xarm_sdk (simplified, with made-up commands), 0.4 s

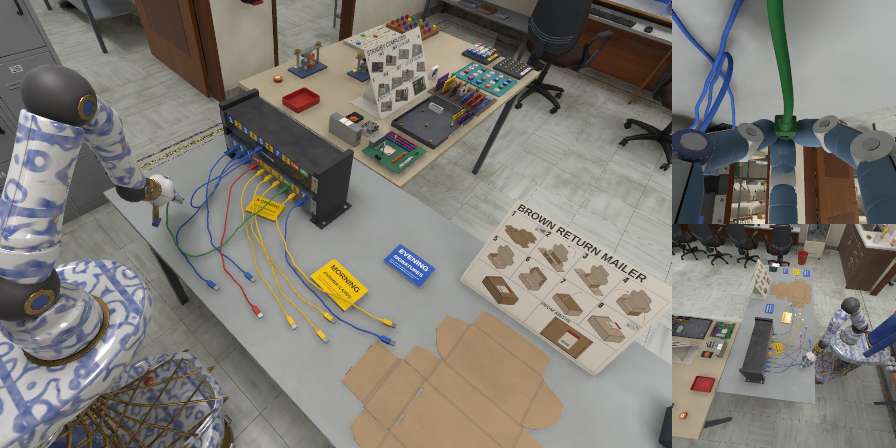R 451 278 108, 47 47 -75, -36 88 32, 6, tips 0 -14 145, 12 8 145, -5 2 145. Base. Camera 166 -582 944, 52 38 -77, 67 -74 8
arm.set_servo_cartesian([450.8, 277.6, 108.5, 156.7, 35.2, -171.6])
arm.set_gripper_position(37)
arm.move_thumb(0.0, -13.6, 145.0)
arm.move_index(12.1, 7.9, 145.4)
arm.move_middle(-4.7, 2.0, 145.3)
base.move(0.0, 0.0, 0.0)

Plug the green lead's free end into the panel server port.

arm.set_servo_cartesian([508.9, 194.0, 150.9, 156.4, 36.5, -185.2])
arm.set_gripper_position(0)
arm.move_thumb(1.0, -0.4, 137.9)
arm.move_index(-2.1, -4.2, 136.2)
arm.move_middle(6.5, -6.1, 137.2)
